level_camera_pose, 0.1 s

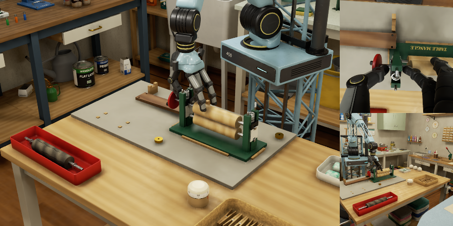R 40 797 1621, 1 100 0, 76 0 -65, 35, tips 0 -31 175, 30 96 175, 0 27 178, -30 96 175. Base. Camera 936, -1 47 88, 100 2 0
R510699655501600500576500435035t500500500i500500500m500500500r500500500 B500500500

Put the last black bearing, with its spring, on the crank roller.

R510696655501600500576500435037t500498500
